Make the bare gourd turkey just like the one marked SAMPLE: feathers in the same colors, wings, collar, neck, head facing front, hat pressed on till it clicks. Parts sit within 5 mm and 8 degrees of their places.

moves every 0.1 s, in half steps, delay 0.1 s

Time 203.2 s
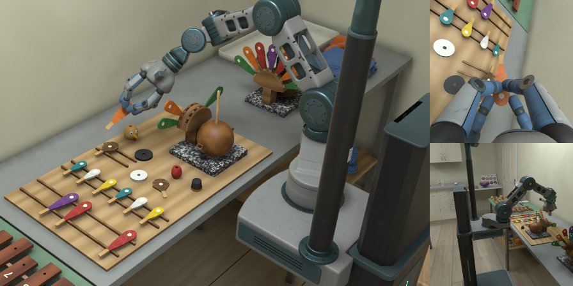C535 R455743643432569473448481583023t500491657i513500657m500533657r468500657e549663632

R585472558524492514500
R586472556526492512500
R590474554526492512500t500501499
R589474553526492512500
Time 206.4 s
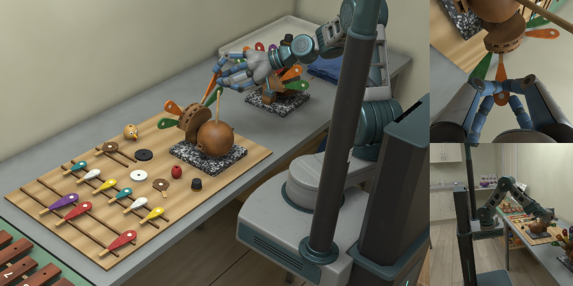C535 R518734670413548511454413520023t500491656i513500656m500533657r468500657e601657622

R496506495
R496508495
R496508495498500501500
R496506495
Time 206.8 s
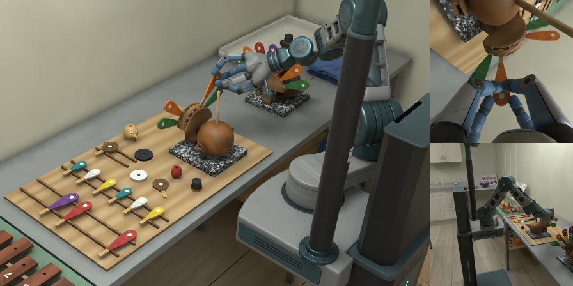C535 R517735669413548511454413520023t500491656i513500656m500533657r468500657e601657622

R496506495
R495506493
R495508493
R496508495
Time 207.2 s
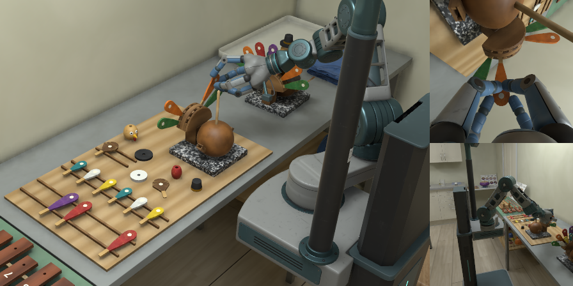C535 R516736667413548510455413521023t500491656i513500656m500533657r467500657e600658623

R496508495
R495506493
R496504495
hold
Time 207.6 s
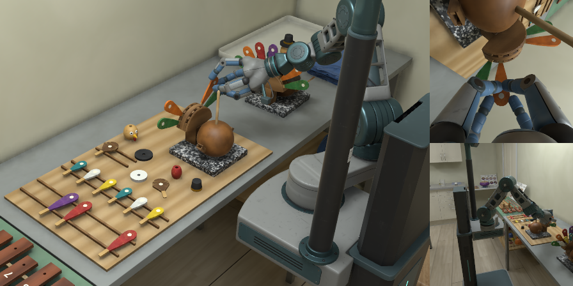C535 R516738666413548511455413521023t500491656i513500656m500533657r467500657e599658623

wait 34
Rt500499500i499500500m500497499r503500499
Rt500487502i511500502m500502499r498500499
Rt500469502i529500502m500509500r491500500
Rt500462501i536500501m500513500r487500500
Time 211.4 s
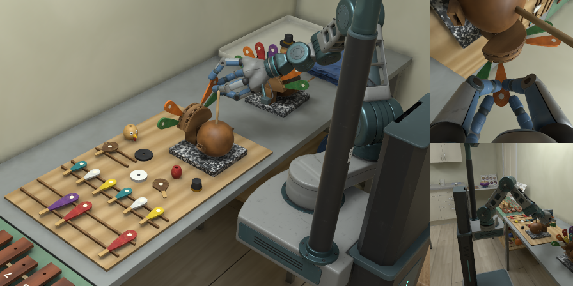C535 R516738666413548510455413521037t500479658i522500658m500535657r465500657e599658623

R502496506i528500500
R508488510t500487498i514500499
R515474518t500497499
R520460525i500500499
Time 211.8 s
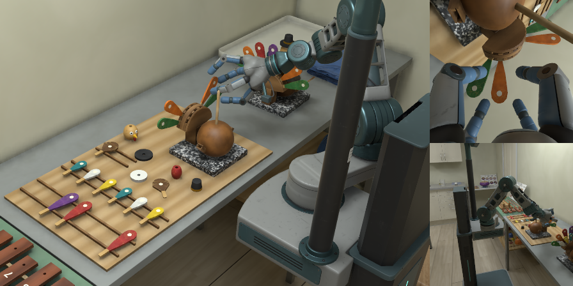C535 R517735668413548510455413520075t500452657i549500658m500546657r454500657e600657622

R516436522t500501500i499500500
R502416506497500499500
R476420475484502497500i499500500
R450436446470504494500t500501500
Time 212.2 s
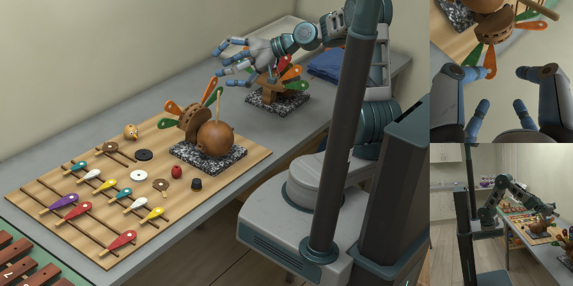C535 R517720669413549509454415525075t500452657i548500658m500546657r454500657e602652616

R434454430465504491500i499500500
R430464425465504491500
R430474424467506491500t500501500i499500500
R429482422466506489500i499500500
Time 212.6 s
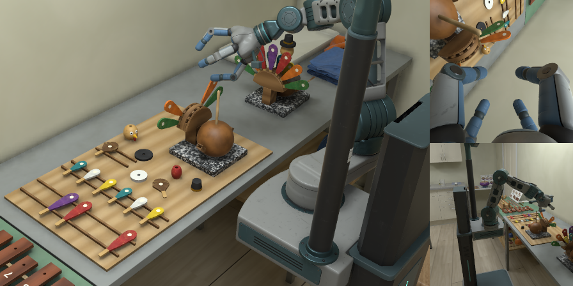C535 R503712653417556499450427547074t500453657i547500657m500546657r454500657e597647608

R428486420466506489500
R428490420468506488500
R428496420470506488500
R427500418470508488500
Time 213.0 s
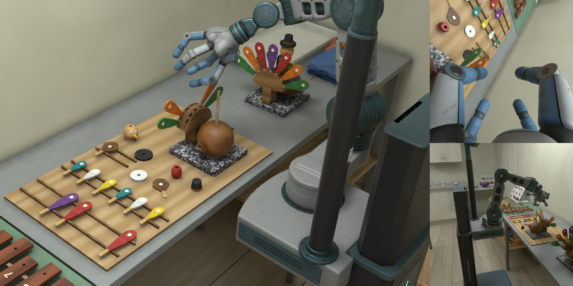C535 R488710636422562488447446565074t500454657i546500657m500546657r454500657e590646605

R428504420469508486500e463506505
R428508420469508486500
R431512421471510485500
R429516422471510485500
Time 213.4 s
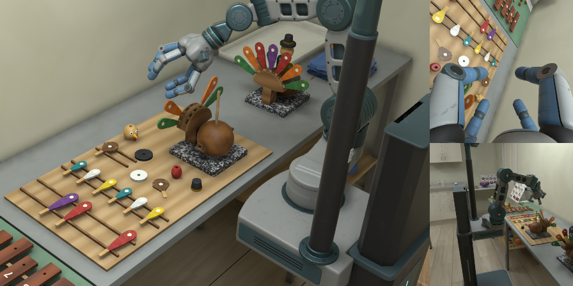C535 R474712618429567479447468578074t500454657i546500657m500546657r454500657e581646607

R429520422471508485500
R431524423472510482500
R432530425472510482500
R431536423472510482500
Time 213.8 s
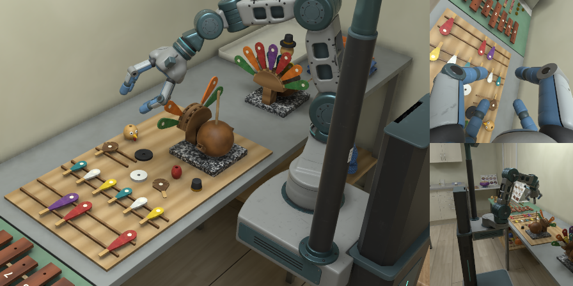C535 R459717601436570469450492586074t500454657i546500657m500546657r454500657e566648609

R433540427474510482500
R435546428475510479500
R439554431475512479500
R442560434475512479500e411536496
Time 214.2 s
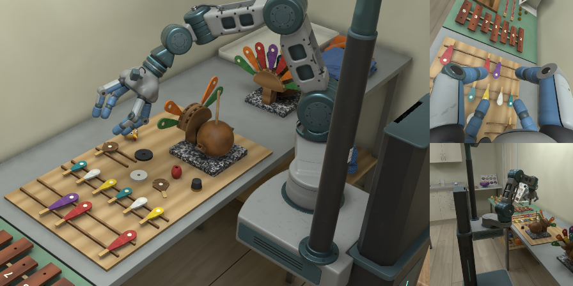C535 R445727585444573460458516589074t500454657i546500657m500546657r454500657e546653608

R446568441476510481500e414542497
R450576446478510480500e411546496
R458586454480510480500e416550497
R465592462482510481500
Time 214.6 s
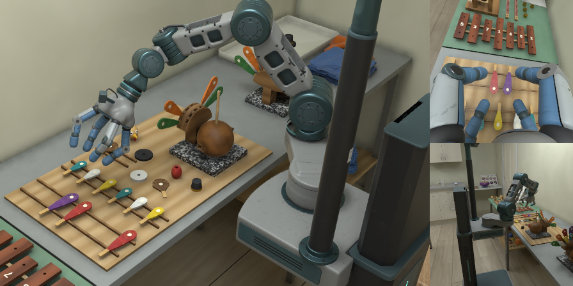C535 R435744573453574452469537588074t500454657i546500657m500546657r454500657e527662607

R476598475486510484500
R483600483487508488500
R493582492491504493500
R497558499
